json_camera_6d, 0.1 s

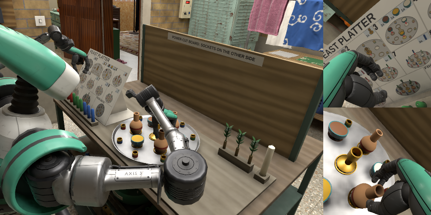R 0 100 953, -4 90 43, 63 -31 71, 35, tips 15 21 124, 24 71 125, 6 72 126, -10 41 61, -21 39 56. L -409 -183 1217, -8 89 45, -67 29 -68, 27, tips 15 -26 125, 24 -68 126, 6 -68 125, -10 -40 66, -21 -39 60. Base. Camera 620, 7 -89 -45
{"right": {"position": [0.000, 0.100, 0.953], "rotation": [-0.775, -0.303, 0.555, 0.631, -0.315, 0.709], "gripper": 0.035, "thumb": [0.015, 0.021, 0.124], "index": [0.024, 0.071, 0.125], "middle": [0.006, 0.072, 0.126], "ring": [-0.010, 0.041, 0.061], "little": [-0.021, 0.039, 0.056]}, "left": {"position": [-0.409, -0.183, 1.217], "rotation": [0.736, 0.357, -0.575, -0.672, 0.289, -0.682], "gripper": 0.027, "thumb": [0.015, -0.026, 0.125], "index": [0.024, -0.068, 0.126], "middle": [0.006, -0.068, 0.125], "ring": [-0.010, -0.040, 0.066], "little": [-0.021, -0.039, 0.060]}, "base": [0.000, 0.000, 0.000]}

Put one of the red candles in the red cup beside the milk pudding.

{"right": {"position": [0.000, 0.100, 0.953], "rotation": [-0.775, -0.303, 0.555, 0.631, -0.315, 0.709], "gripper": 0.035, "thumb": [0.016, 0.021, 0.124], "index": [0.024, 0.071, 0.125], "middle": [0.006, 0.072, 0.126], "ring": [-0.010, 0.039, 0.063], "little": [-0.021, 0.039, 0.057]}, "left": {"position": [-0.413, -0.180, 1.219], "rotation": [0.715, 0.366, -0.595, -0.694, 0.278, -0.664], "gripper": 0.027, "thumb": [0.015, -0.026, 0.125], "index": [0.024, -0.068, 0.126], "middle": [0.006, -0.068, 0.125], "ring": [-0.010, -0.040, 0.066], "little": [-0.021, -0.039, 0.060]}, "base": [0.000, 0.000, 0.000]}
